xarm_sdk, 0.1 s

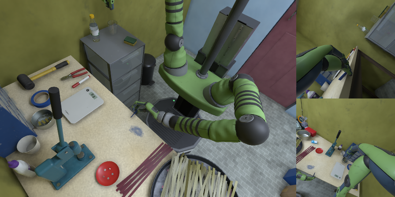R 463 -239 1498, 0 0 -100, 100 0 0, 118, tips 15 -28 141, 23 110 144, 6 110 144. L 496 -116 908, 42 -62 -67, 10 76 -64, 8, tips 22 -36 146, 24 -51 144, 6 -66 144. Camera 862 203 1769, -47 -32 -82, -68 72 10
right.set_servo_cartesian([463.4, -239.1, 1498.1, -179.9, 0.0, 90.0])
right.set_gripper_position(850)
right.move_thumb(15.1, -27.7, 140.8)
right.move_index(23.2, 110.2, 143.8)
right.move_middle(6.2, 110.4, 143.8)
left.set_servo_cartesian([496.1, -115.7, 907.9, -136.1, 22.3, -167.1])
left.set_gripper_position(57)
left.move_thumb(22.2, -35.8, 146.2)
left.move_index(24.0, -51.3, 143.9)
left.move_middle(6.2, -66.0, 143.9)

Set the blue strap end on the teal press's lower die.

right.set_servo_cartesian([463.3, -239.3, 1498.1, -180.0, 0.0, 90.0])
left.set_servo_cartesian([499.1, -115.9, 927.1, -136.1, 22.3, -167.1])
left.set_gripper_position(0)
left.move_thumb(22.9, -39.2, 146.3)
left.move_index(22.7, -46.1, 141.8)
left.move_middle(6.2, -66.3, 144.0)
